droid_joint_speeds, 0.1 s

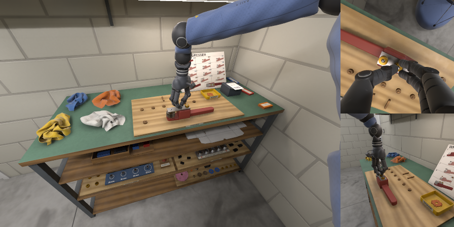R joints 127 28 -123 105 -69 27 41, 760 -148 104, 1 0 -100, -51 86 -1, 0, tips 0 -9 172, 15 13 177, -15 14 177. Torso joints 521. Camera 141 -14 511, 79 -9 -60, -12 -99 0

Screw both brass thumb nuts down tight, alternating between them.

[-0.08, 0.06, 0.14, 0.02, -0.13, -0.06, 1.77, 1.00, 0.000, 0.013, -0.009, 0.000, 0.000, 0.000, 0.000, -0.007, -0.010, 0.003]
